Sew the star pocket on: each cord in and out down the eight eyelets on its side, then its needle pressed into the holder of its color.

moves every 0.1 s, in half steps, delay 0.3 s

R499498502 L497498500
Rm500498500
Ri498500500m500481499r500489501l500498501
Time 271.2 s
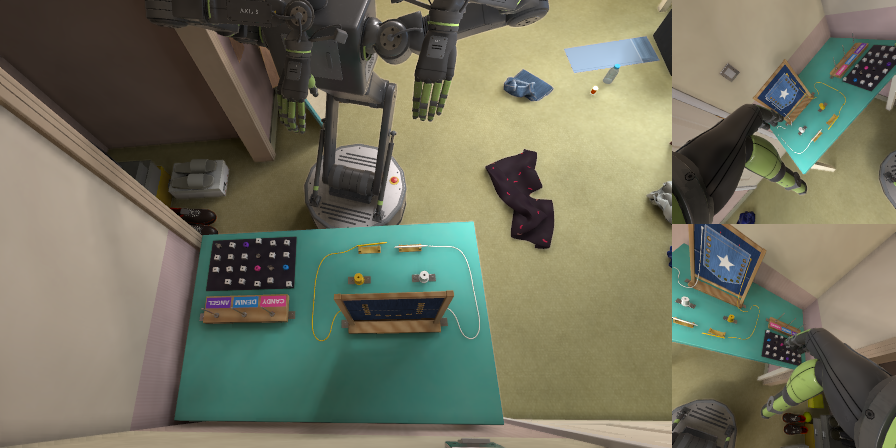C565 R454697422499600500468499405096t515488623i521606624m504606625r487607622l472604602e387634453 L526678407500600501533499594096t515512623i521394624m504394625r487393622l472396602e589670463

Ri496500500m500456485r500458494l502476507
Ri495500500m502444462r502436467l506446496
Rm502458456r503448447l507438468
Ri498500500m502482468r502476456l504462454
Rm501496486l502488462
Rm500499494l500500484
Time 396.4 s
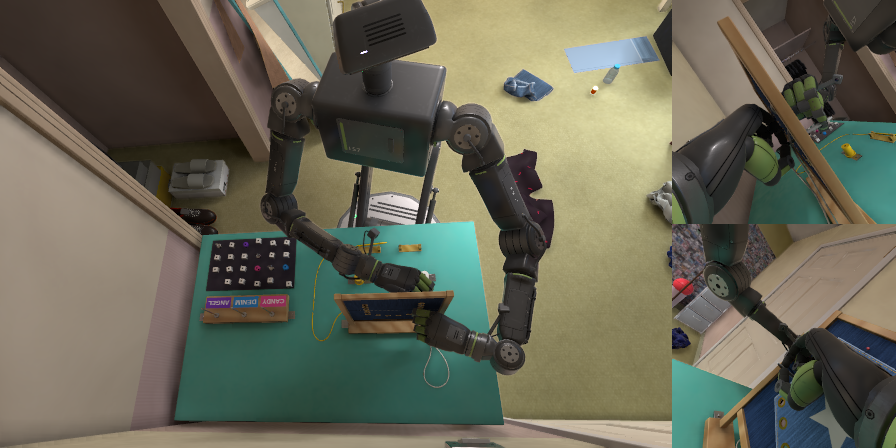C565 R523751312561568459569429484000t518538605i519552607m506543571r490540562l479539556e421752382 L514753298435568534563573475000t519463606i520448607m507455563r489458556l478458551e583742341

hold
R500498503t501510495m500500497r499501498l500501498
Lt500494498i501507495
Lt500498499i500503498
Rm500501498r500501499l500501499 Lt500501500i500499500
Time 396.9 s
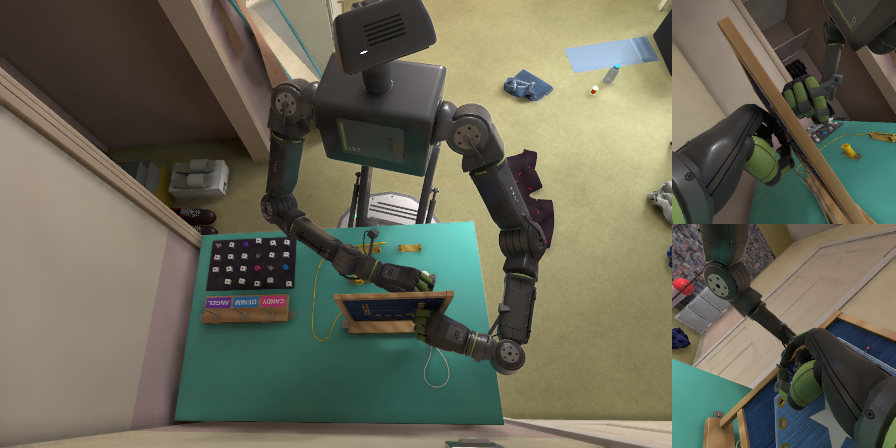C565 R523751312561568459568429484000t518538606i521552607m506543566r491540559l479540553e421752382 L514753298435568533563573475000t519463606i520448607m507455563r489458556l478458551e583742341

Lt500503500i500497500
Lt501506501i500495500
Rm500501500r500502499 Lt500507501i499491500m500501505r500500503l501502502
Lt499502500m500502507r500501504l500501503
Lm500502508r500502507l501502506
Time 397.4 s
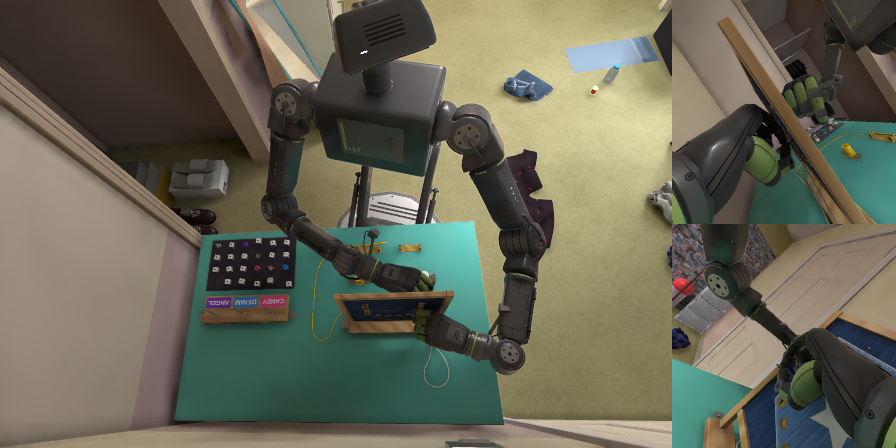C565 R523751312561568459568429484000t518538606i520552608m506544563r490541557l478541551e422753382 L514753298435568534563573475000t519464606i519447607m507455563r489458556l478458551e583742341

Lm499500506r500500504
Li499500501m499499504r500500504l500500503
L500496503t499500500m500499503l500500502
L508488499r500500502l500500502
R498498506 L517476490
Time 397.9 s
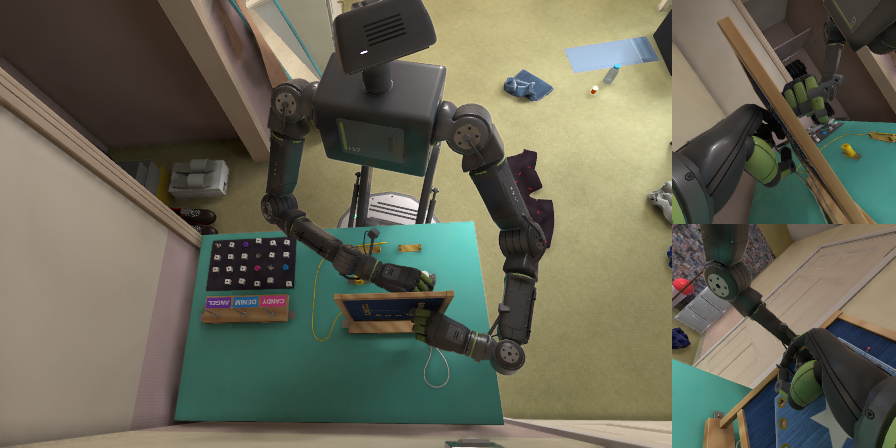C565 R523751312561568459568429484000t518538606i520552608m506545563r490543556l478541551e422753382 L514753298435568534563573475005t518468606i518438607m507458571r490459562l479461557e583742341

R504498522 L521468478r500501501
R510500541 L520468468501498498500
R514500556 L519476467506490495500r500501501
R513494561503500500500 L515486472511480491500
R496470547513502495500 L514496480519470487500
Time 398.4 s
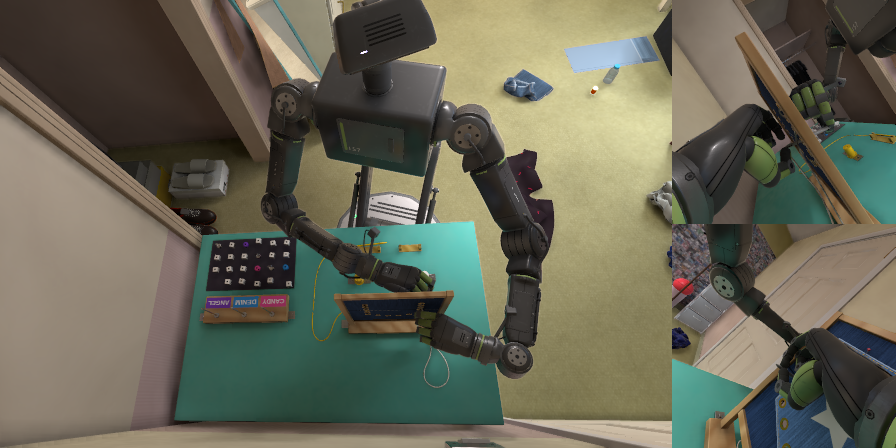C565 R523751314561568459568429484000t518538606i520552608m506545563r490543556l478541551e422753383 L517749295435568534563573475005t517468606i518438608m507457574r490459565l478461559e584740339

R474444526525504489500 L512504487524464483500
R456422510535504486500 L511508488526460481500
R446410500542504483500 L511510488527456480500e552492537
R439406493543504481500 L511510491528456481500
R437406492543504481500 L511508491528458481500
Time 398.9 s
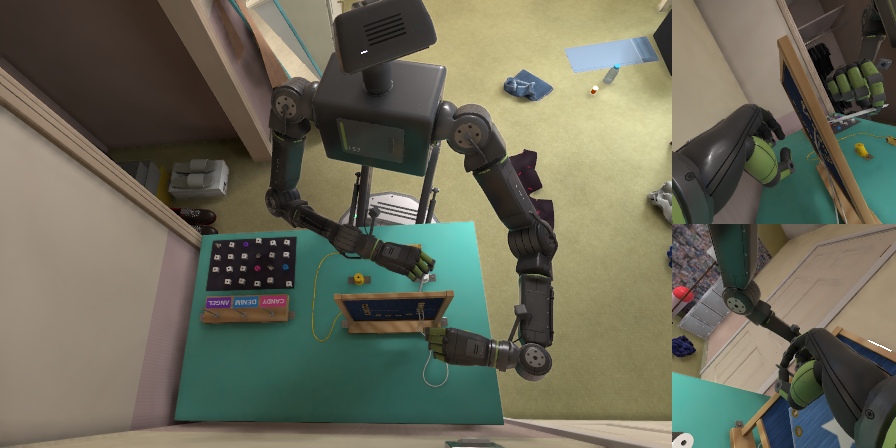C565 R522744326564570467564428473000t518538606i520552608m506545563r490543556l478541551e421758390 L522747286435571529575566504005t517468606i518438608m507457574r490460566l478461559e591738342

R438406490544504483500 L510508493527458480500
R436408486544504483500t503510494 L510510493527456480500
R434410482543504481500 L512510494528456481500
R433412480543504481500 L512508494528458481500
R433414477544504483500 L511508495528458481500
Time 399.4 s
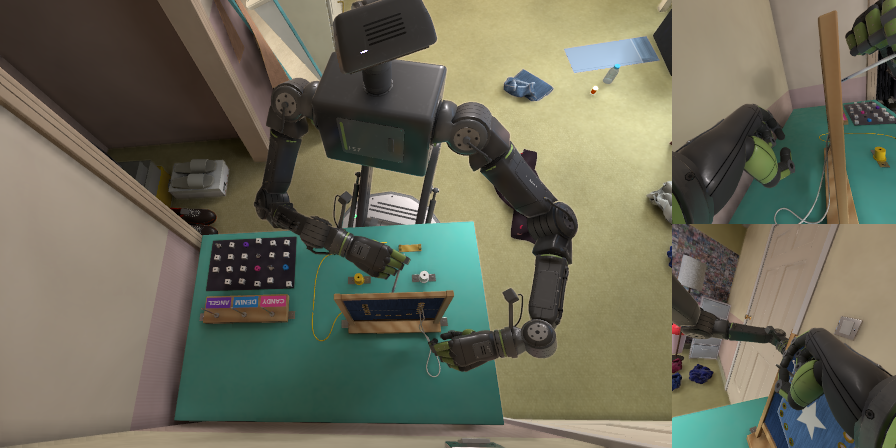C565 R508721325573567490553435445000t518538606i520552608m506545563r490543556l478541551e416751384 L525750283439576523575547546005t517468606i518438608m507457574r490460566l478461559e602734349

R433418474544504483500 L511508495528456481500
R432420468546504481500 L510508497530456479500
R431424466546506481500 L511508498530456479500
R432432461548506480500 L511510498528456481500
R435444456550504479500 L511510498528458481500
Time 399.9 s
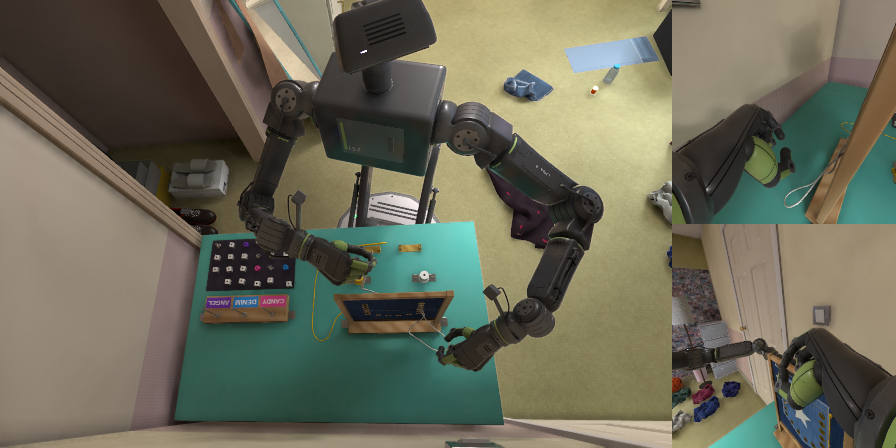C565 R490697320583554513541456420000t518538606i520552608m506545563r490543556l478541551e408738375 L529754281445581520555517582005t517468606i518438608m507457574r490460566l478461559e611723353

R453476456546504481500 L511508498527458480500
R472506463539504486500 L510508500526460481500
R493526475527504490500 L508506503519468487500
R505530489513502495500 L505502503513480492500
R508520499 L502500504506490495500
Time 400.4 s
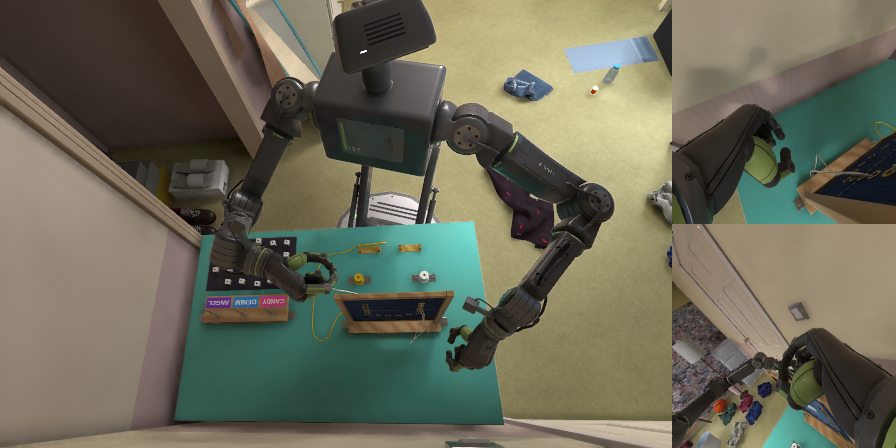C565 R474681309592528528532489406000t518538606i520552608m506545563r490543556l478541551e405726369 L532757280452585522519486597005t517468606i518438608m507457574r490460566l478461559e612717350

R503506502501502498500
hold
R498498503500500500500
hold
hold
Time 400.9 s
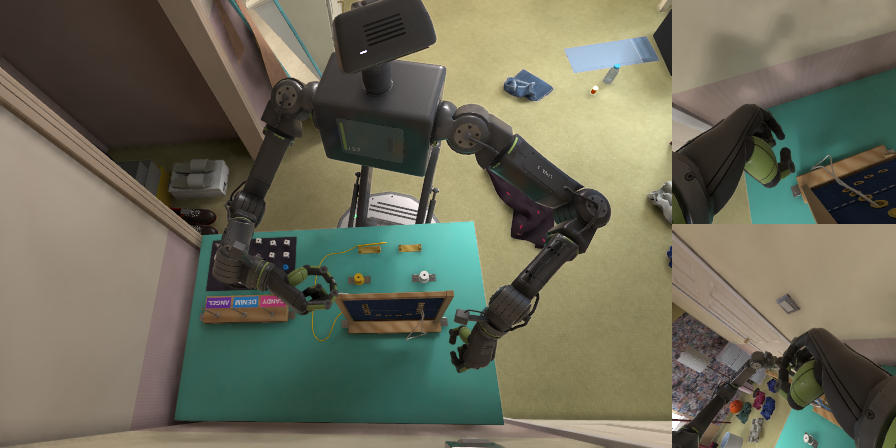C565 R474686305594519529530501405000t518538606i520552608m506545563r490543556l478541551e406729370 L534758280455586523501475597005t517468606i518438608m507457574r490460566l478461559e610718348

hold
hold
hold
hold
hold
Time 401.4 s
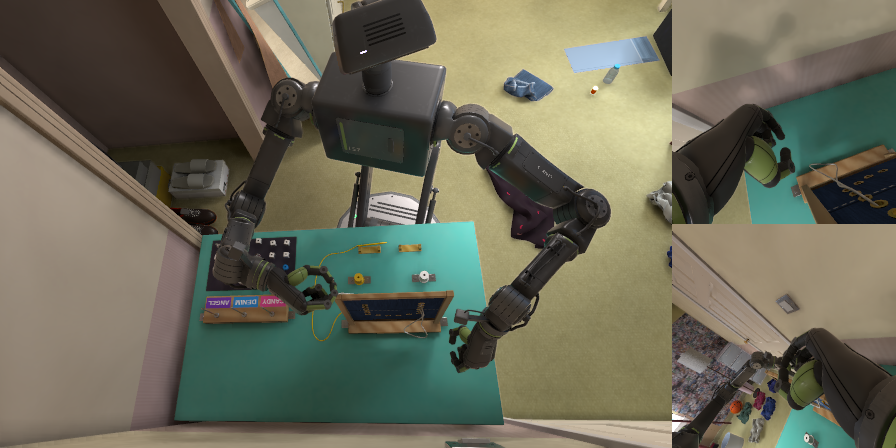C565 R474686305594519529530501405000t518538606i520552608m506545563r490543556l478541551e406729370 L534758280455586523501475597005t517468606i518438608m507457574r490460566l478461559e610718348

hold
R496504502501500496500
R496510502503500490500
R496510502503500490500
R496508502501500491500
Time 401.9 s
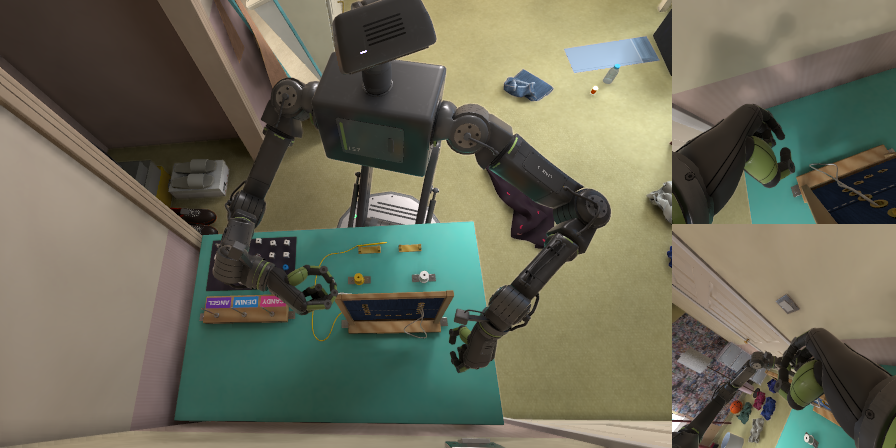C565 R474686305594519529530501405000t518538606i520552608m506545563r490543556l478541551e406729370 L534758280455586523501475597005t517468606i518438608m507457574r490460566l478461559e610718348

R496512502502500494500
R498520503
R499528502500500497500
R497534500497498493500
R496550499497498493500
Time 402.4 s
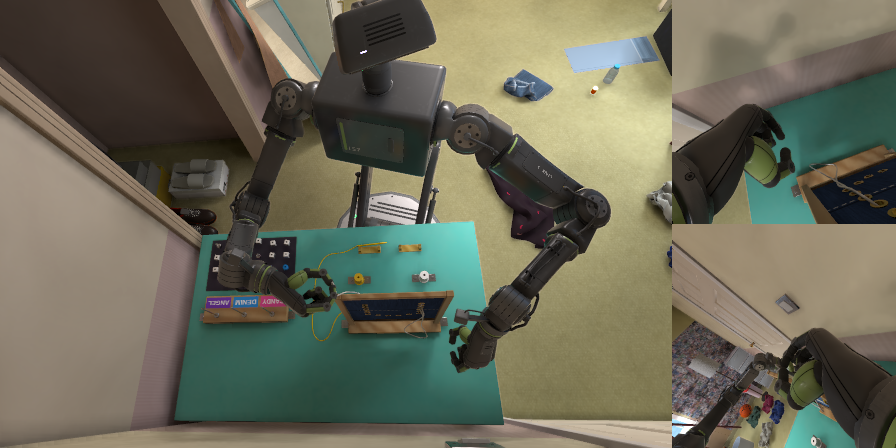C565 R473690304595511530530501405000t518538606i520552608m506545563r490543556l478541551e408733372 L534758280455586523501475597005t517468606i518438608m507457574r490460566l478461559e610718348

R494562498499500492500
R494566498499500492500
R496564499499498492500
R497554500500498493500
R496544502501498496500
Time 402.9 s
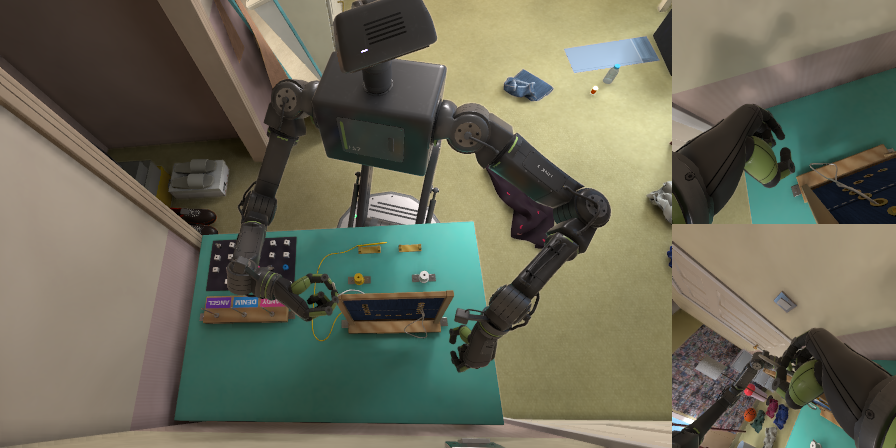C565 R473700304595505530530496405000t522538606i520552608m506545563r490543556l478541551e411740376 L534758280455586523501475597005t517468606i518438608m507457574r490460566l478461559e610718347

R496530502500498497500
hold
hold
hold
Rt498509495
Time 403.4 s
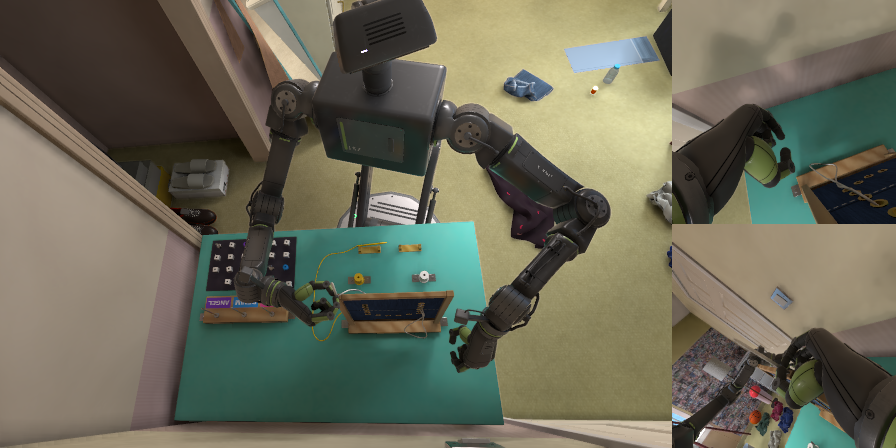C565 R472708303595500532532493405000t522538606i520552608m506545563r490543556l478541551e415746379 L534758280455586523501475597005t517468606i518438608m507457574r490460566l478461559e610718347

hold
R498508503
R498494506500502500500
R496472509501506498500
R495442514500508497500
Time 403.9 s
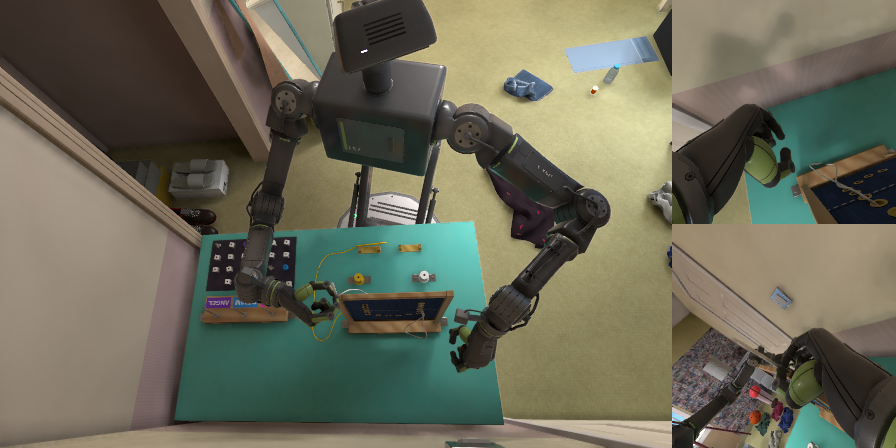C565 R472708304595500532532493405000t522538606i520552608m506545563r490543556l478541551e415746379 L534758280455586523501475597005t517468606i518438608m507457574r490460566l478461559e610718347

R494416518498510496500
R494400523497512493500
R494394523497512493500
R495394524497512493500
R497394525497512493500
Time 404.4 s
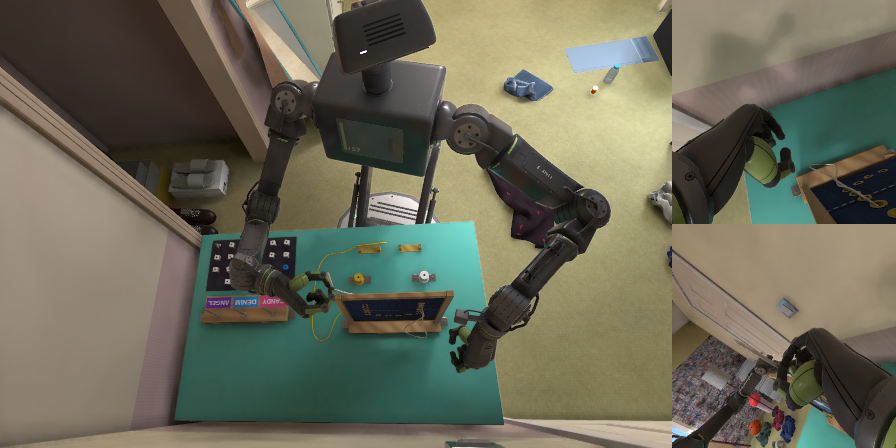C565 R472695306597498525525492404000t521538606i520552608m506545563r490543556l478541551e412745379 L533758280455586523501475597005t517468606i518438608m507457574r490460566l478461559e610718347

R497394525497512493500
R499394526497512493500
R500396527499510494500
R503396527499510494500
R503396527497512493500
